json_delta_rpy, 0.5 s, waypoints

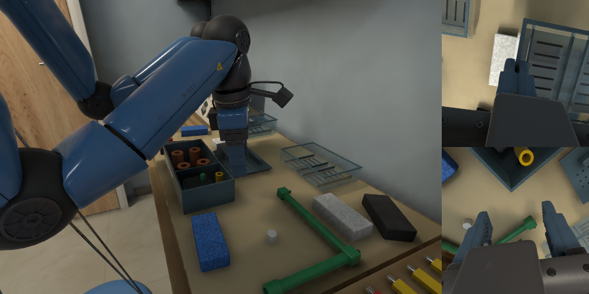R 468 -50 128, 15 5 -99, 48 87 11, 64. L 571 226 155, 37 0 -93, 0 -100 0, 3. Base. Camera 288 -417 347, 32 85 -42, 93 -36 -2

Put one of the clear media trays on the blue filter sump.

{"right": {"position": {"x": 79.7, "y": -49.5, "z": 1.5}, "rotation": {"roll": 4.1, "pitch": 6.2, "yaw": -29.0}}, "left": {"position": {"x": -130.8, "y": -34.4, "z": 1.4}, "rotation": {"roll": -0.2, "pitch": 0.4, "yaw": 0.0}, "grip": 0.00}, "base": {"forward": -0.1, "left": 0.0, "turn_left": 0.0}}
